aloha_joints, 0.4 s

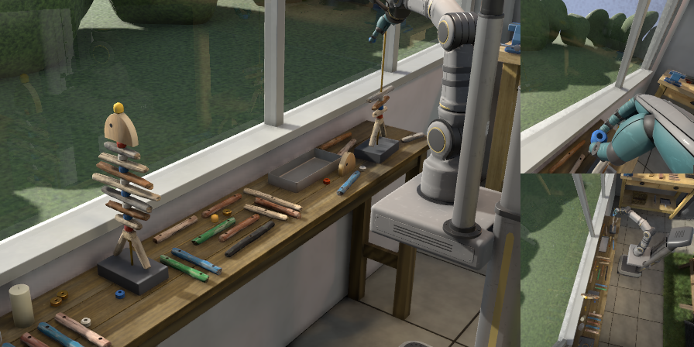R joints 22 -1 -15 93 -1 41 47, 468 -274 412, 50 16 -85, 30 -95 -1, 9, tips 14 23 104, 13 51 105, 6 38 53. Torso joints 518. Base. Camera -636 1607 957, 58 -70 -42, -77 -64 0
[0.384, -0.017, -0.262, 1.618, -0.010, 0.718, 0.815, 0.12, 0.014, 0.023, 0.104, 0.013, 0.051, 0.105, 0.006, 0.038, 0.053, 0.518, 0.000, 0.000, 0.000]

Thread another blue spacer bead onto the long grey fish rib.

[0.492, 0.194, -0.325, 1.253, 0.119, 0.883, 0.729, 0.00, 0.015, 0.036, 0.101, 0.015, 0.039, 0.101, 0.006, 0.038, 0.053, 0.518, 0.000, 0.000, 0.000]
